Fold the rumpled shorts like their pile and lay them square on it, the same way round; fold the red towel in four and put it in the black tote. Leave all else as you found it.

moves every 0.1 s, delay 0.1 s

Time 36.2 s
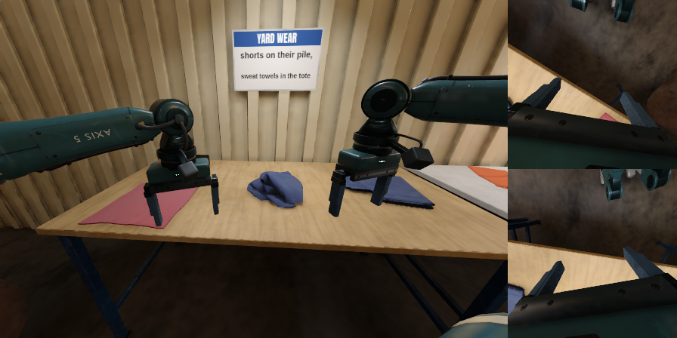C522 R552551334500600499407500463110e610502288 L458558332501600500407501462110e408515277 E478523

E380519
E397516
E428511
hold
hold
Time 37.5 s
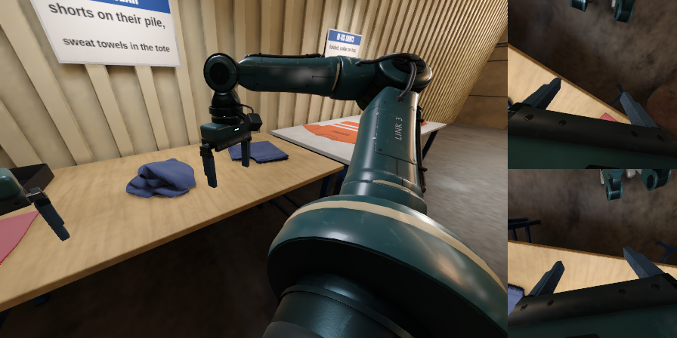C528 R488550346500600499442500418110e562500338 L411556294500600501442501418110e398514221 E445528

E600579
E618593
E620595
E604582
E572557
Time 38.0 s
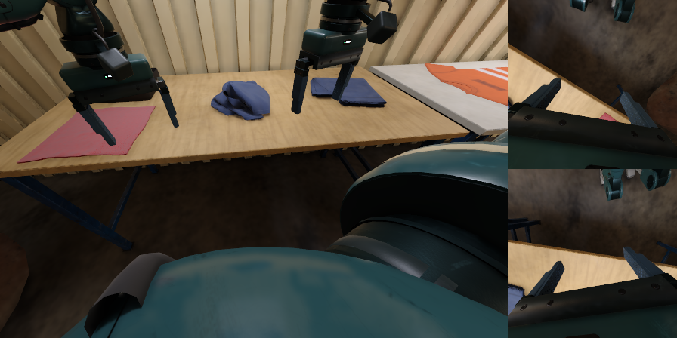C553 R550543341500600499408500461110e609493295 L457549337501600500408501461110e408507281 E477553

hold
hold
hold
hold
hold
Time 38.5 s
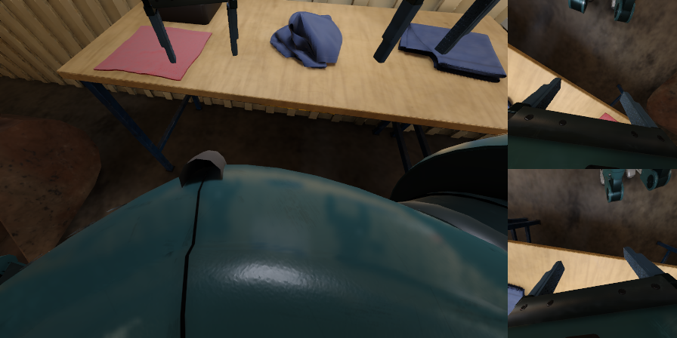C561 R569541332500600499402500479110e618491276 L476547346501600500402501479110e418505300 E488562

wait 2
B503498496
B512493487
B523487475
B534480464
B542474454
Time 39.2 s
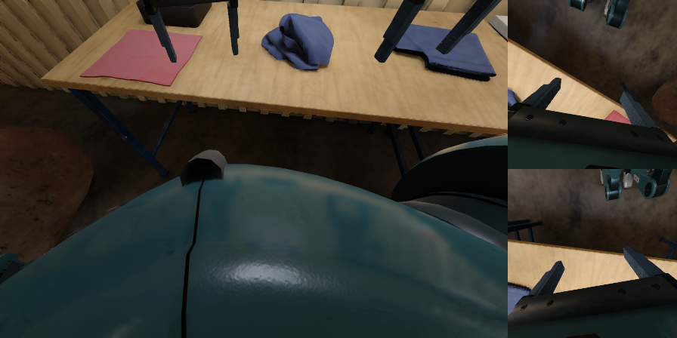C561 R569541332500600499402500479110e617491276 L476547346501600501402501479110e416505297 E488562

B548469446
B552467441
B553466440
B552467442
B548470447
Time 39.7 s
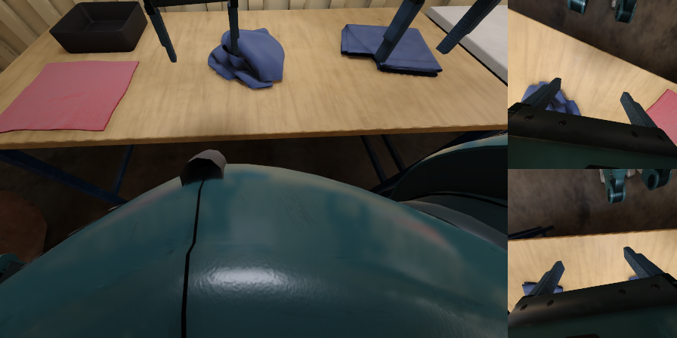C562 R569541332500600499402500479110e618491276 L476547346501600500402501479110e418505300 E488562

B541474454
B532480463
B523486474
B512493486
hold
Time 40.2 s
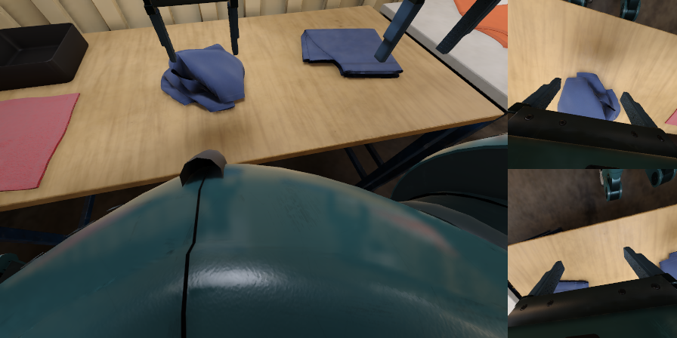C562 R569541332500600499402499479110e617491276 L476547346500600500402500479110e417505299 E488562

hold
hold
hold
hold
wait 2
R500497500e500497500 L500497500e500497500
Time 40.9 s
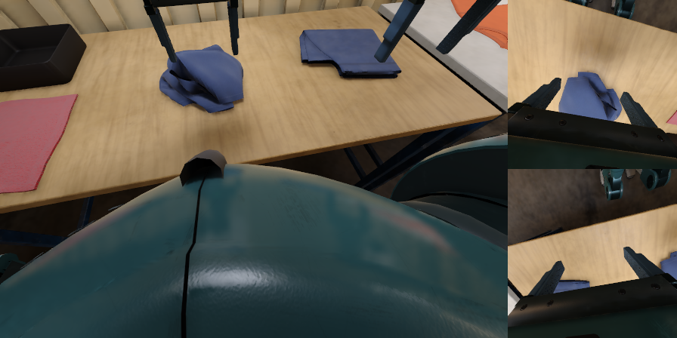C561 R569541332500600499402500479110e618491276 L476547346501600500402501479110e418505300 E488562

R500492500e500492500 L500492500e500492500
R500487500e500487500 L500486500e500486500
R500482500e500482500 L500482500e500482500
R500478500e500479500 L500478500e500479500
R500474500e499477499 L500474500e501477500
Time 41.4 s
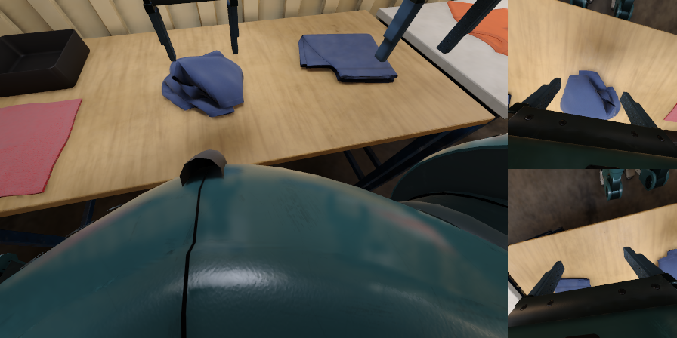C562 R569541332500600499402500479110e618490276 L476547346501600500402501479110e418504300 E488562

R500475500e499478499 L500475500e501478500
R500478500e499479500 L500478500e500479500
R500480500e500479500 L500480500e500479500
R500480500e500479500 L500480500e500479500
R500480500e500480500 L500480500e500479500
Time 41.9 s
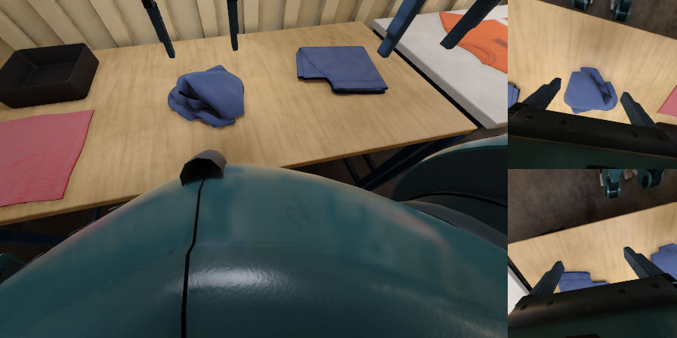C562 R569539332500600499402500479110e617490276 L476545346501600500402501479110e418504300 E488562

R500479500e500480500 L500480500e500480500
R500480500e500480500 L500481500e500480500
R500481500e500480500 L500481500e500481500
R500481500e500480500 L500480500e500481500
R500480500e500480500 L500480500e500480500
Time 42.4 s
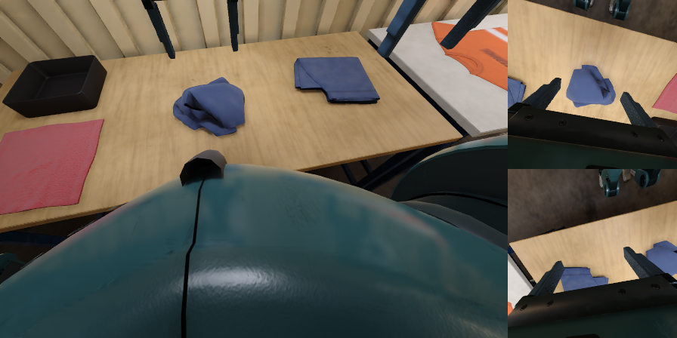C562 R569539332500600499402500479110e617490276 L476546346501600500402501479110e418504300 E488562

R500480500e500480500 L500480500e500480500
R500481500e501481500 L500481500e500480500
R500481500e501480500 L500481500e500480500
R500480500e500480500 L500480500e500480500
R500480500e500480500 L500480500e500480500
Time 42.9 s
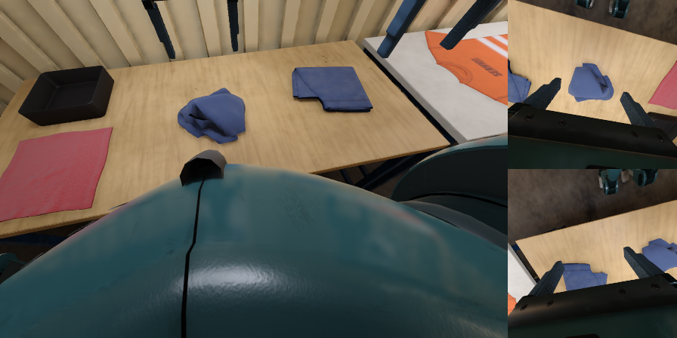C562 R569539332500600499402500479110e617491276 L476546346501600500402501479110e418504300 E488562

R500479500e500480500 L500479500e500480500
R500480500e500480500 L500480500e500480500
R500481500e500480500 L500481500e500480500
R500483500e501481500 L500483500e499481500
R500486500e502482501 L500486500e498482501
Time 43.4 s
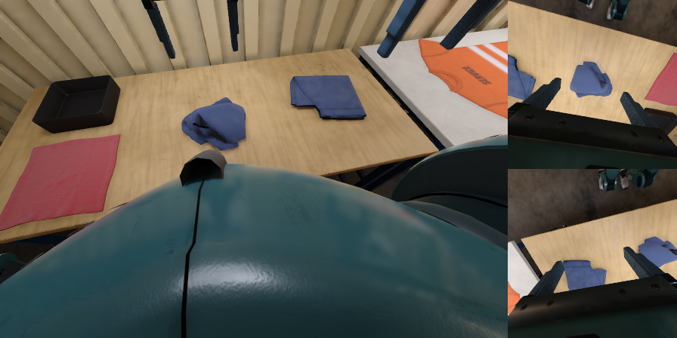C562 R569539332500600499402500479110e617491276 L476546346501600500402501479110e418504300 E488562

R500491500e501488501 L500491500e499488501
hold
hold
E500498
E498482
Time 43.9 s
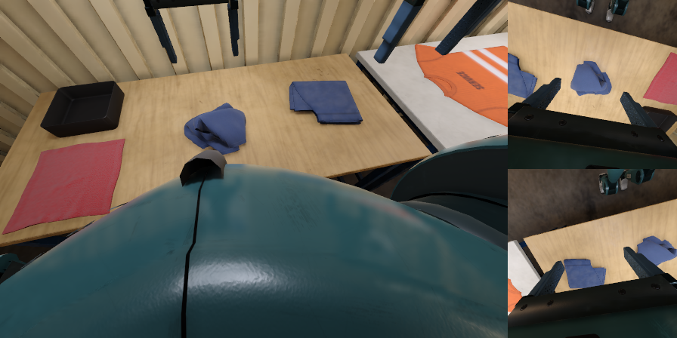C562 R569541332500600499402500479110e618491276 L476548346501600500402501479110e418505300 E488562

L500499500 E494455
E490431
E488425
E491442
hold
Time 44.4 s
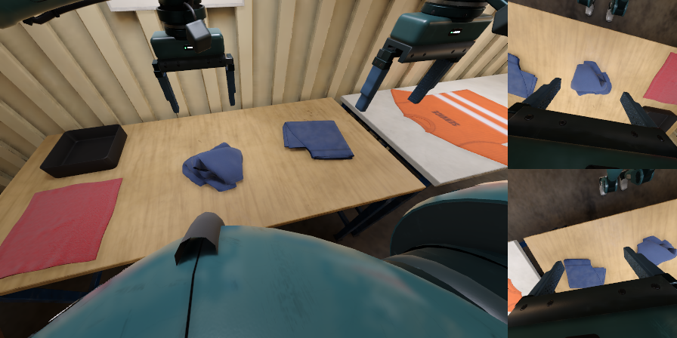C548 R566544331500600499403500476110e616494277 L473550341501600500403501476110e416508294 E486549

hold
hold
hold
hold
hold
L482510495500500500492
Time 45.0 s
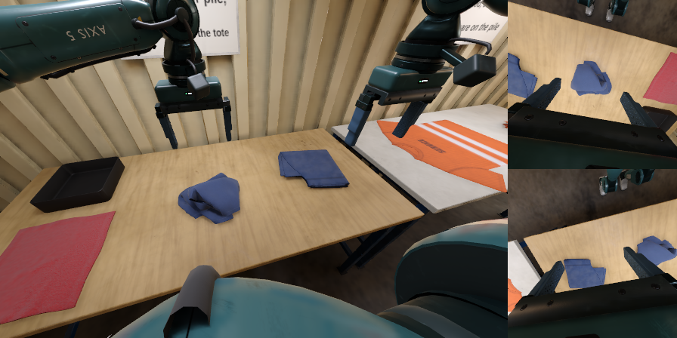C542 R564546330500600499403500474110e616496277 L471552339501600500403501474110e415510291 E485542

L463519491500500500483
L454523489
L455523489500500500485
L457523489
L457523489499500501491
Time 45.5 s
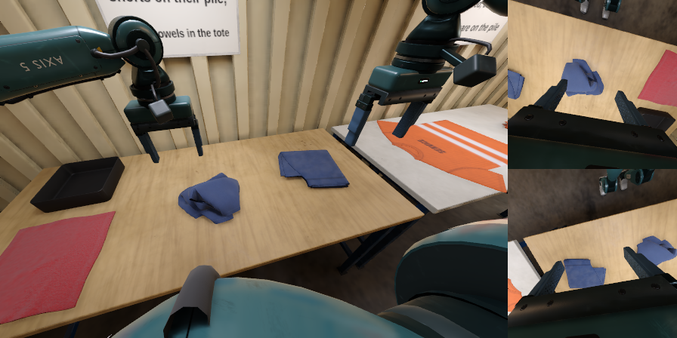C542 R564546330500600499403500474110e616496277 L451562335501600501403501474086e395517282 E485542

L456523489e471512476
L456523489500501500492e473512475
L456523489e474513473
L457523489500500500491e477513473
L457523489
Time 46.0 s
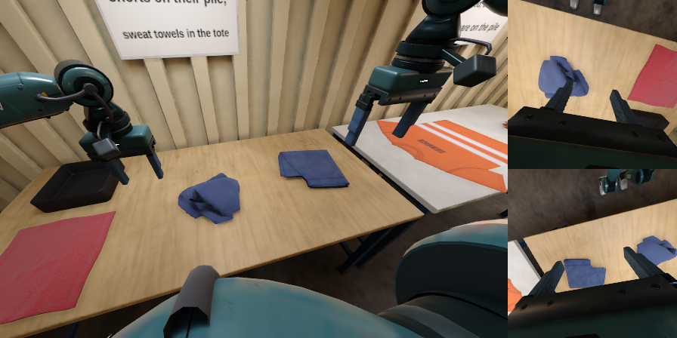C542 R564546330500600499403500474110e616496277 L430574329500600501403501475069e383523271 E485542

L460521491
L474513494
hold
L500500500
hold
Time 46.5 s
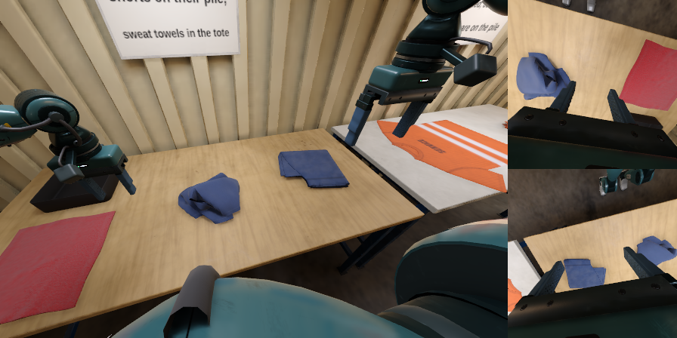C542 R564545330500600499403500474110e616496277 L414582325500600501403501474060e376528261 E485542

hold
R501500500
R504501501500501501500
R507503502500502503500
R511505503500503504500
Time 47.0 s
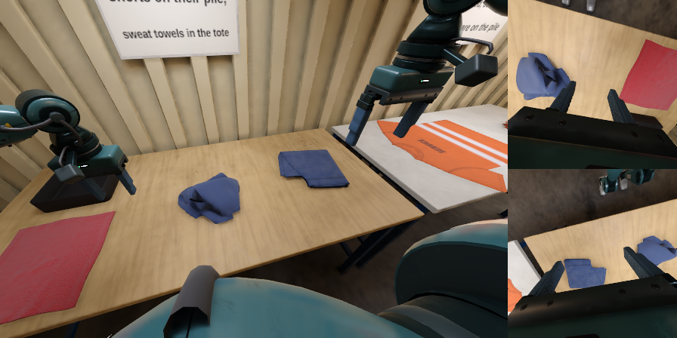C542 R565546330499600499403499475110e616496277 L414582325500600500403500474060e376528261 E485542

R514508504500504505500e511515494
R516511505499505506500e513518493
R516515505499505507500e514524495
R516519505498505508500e515531496 L500500500
R514523505498504509500e514536498
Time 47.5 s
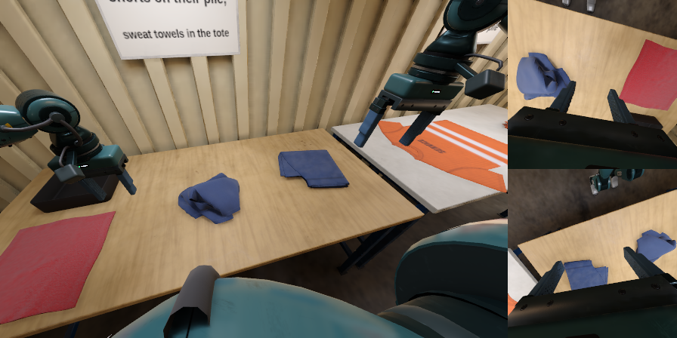C542 R572551333489599499402489482110e623507274 L414582325500600501403500474060e376528261 E485542

R510528506497503510500e513540500
R504532506497502510500e510543504
R497536507496500510500e506546509
R488538508495497511500e501548515
R479540509495495510500e496549521
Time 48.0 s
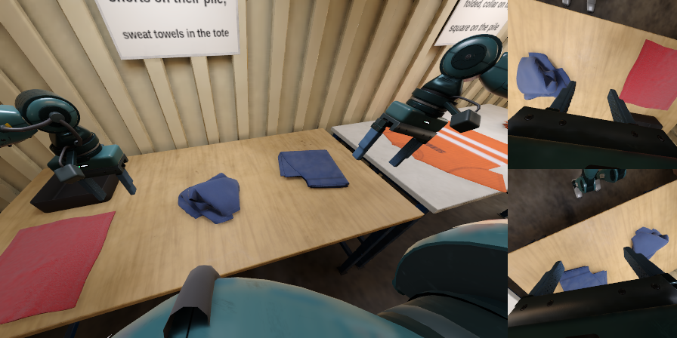C542 R575567336470595494406469487110e629529276 L414582325500600501403500474060e376528261 E485542

R470540510495494509500e489547526
R460539512496493508500e483544530
R453538513496493506500e477540534
R448536514495494504500e471534537
R444535515496495501500e466527539
